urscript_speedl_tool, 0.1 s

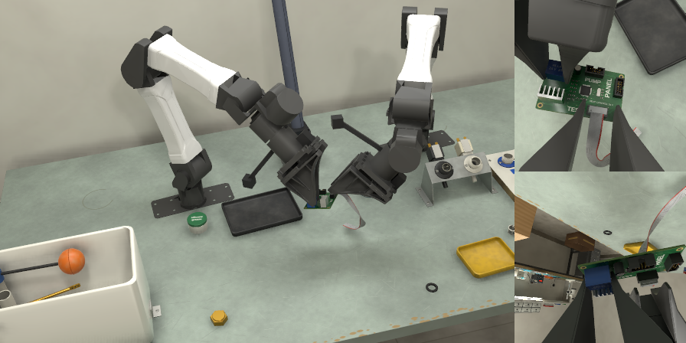R 46 827 967, 65 63 -42, 30 29 91, 20. L 95 825 1003, -64 77 -5, 29 30 91, 28. Camera 984, -5 61 79, 100 8 0

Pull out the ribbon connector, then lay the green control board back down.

speedl(in_tool([0.000, 0.000, 0.000, 0.00, 0.00, 0.00]), a=5) # right
rq_move(221) # right
speedl(in_tool([-0.003, 0.005, 0.014, -0.05, -0.02, 0.01]), a=5) # left
rq_move(161) # left
